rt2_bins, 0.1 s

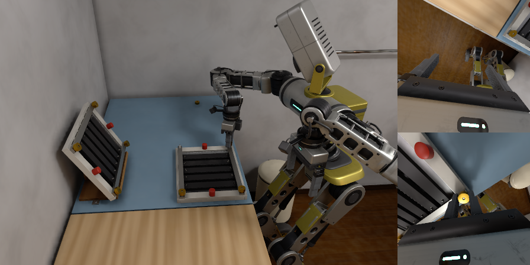R 304 -169 45, 0 0 -100, -63 -77 0, 23. L 300 299 222, 0 0 -100, -7 -100 0, 110. Base. Camera 805 870 818, -28 -80 -53, -94 33 0

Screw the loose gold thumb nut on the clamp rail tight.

0 128 128 128 128 128 122 214 128 128 128 128 128 128 0 128 128 128
